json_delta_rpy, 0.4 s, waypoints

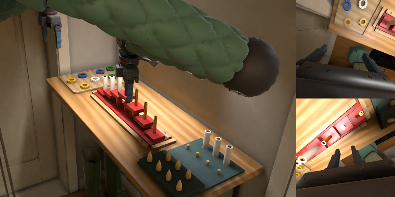R 605 -127 153, 0 0 -100, -63 -77 0, 35. L 649 357 223, 0 0 -100, -17 -99 0, 110. Base. Camera -170 -800 684, 71 53 -47, 62 -78 5

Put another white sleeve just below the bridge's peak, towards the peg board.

{"right": {"position": {"x": 0.4, "y": -144.8, "z": -34.6}, "rotation": {"roll": 0.0, "pitch": 0.1, "yaw": -0.5}}, "left": {"position": {"x": 0.2, "y": 0.2, "z": -0.2}}, "base": {"forward": -0.1, "left": -0.1, "turn_left": 0.0}}
